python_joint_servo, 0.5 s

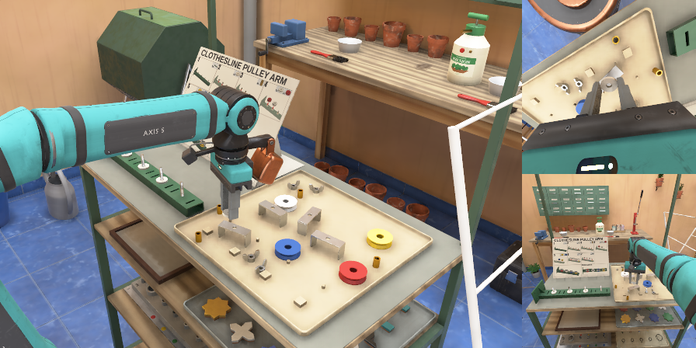R joints -6 -18 116 0 85 16, 460 42 87, -4 0 -100, 18 98 -1, 29. Camera -21 -685 667, 53 69 -49, 80 -61 2
arm.servo_j([-0.104, -0.311, 2.017, 0.002, 1.478, 0.283])
arm.gripper.move(0.029)

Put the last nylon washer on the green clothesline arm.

arm.servo_j([-0.423, -0.311, 1.996, -0.021, 1.389, 0.439])
arm.gripper.move(0.018)
